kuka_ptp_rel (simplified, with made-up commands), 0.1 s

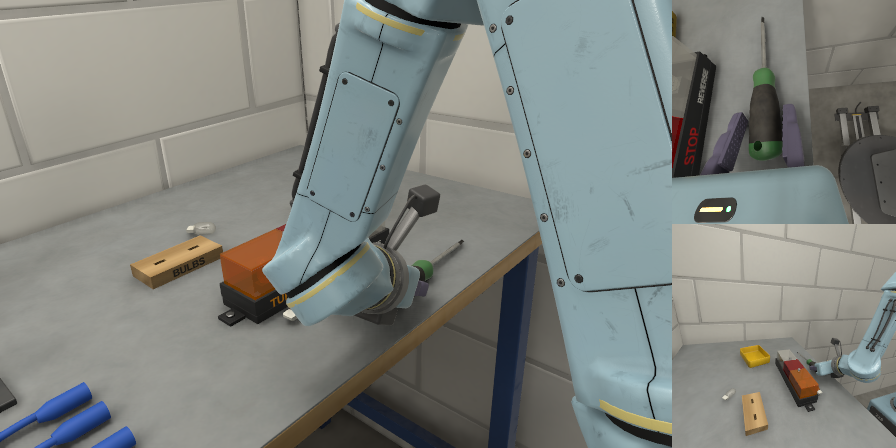R joints 29 22 23 140 -115 74 -43, 397 -216 23, 10 -84 -54, -99 -11 -1, 43. Torso joints 344. Camera 87 220 352, 64 -65 -42, -73 -69 -5

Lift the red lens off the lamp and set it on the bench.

PTP_REL {A1 0.06, A2 -2.01, A3 0.49, A4 -1.45, A5 3.49, A6 -0.97, A7 -3.14}
GRIP(47.4)
